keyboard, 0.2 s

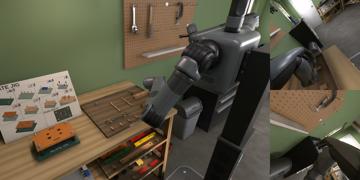R 484 355 1393, 30 93 20, 27 -29 92, 96, tips 17 -13 122, 29 106 123, 6 107 125, -18 107 121. L 183 658 991, 0 100 1, -70 1 -71, 1, tips 17 -33 107, 25 -57 109, 6 -44 65, -13 -41 59. Base. Camera 687, 1 49 87, 100 -1 0

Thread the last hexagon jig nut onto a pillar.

L> a11 r18 s6 x1 middle 0 -1 0 ring 0 -1 -1
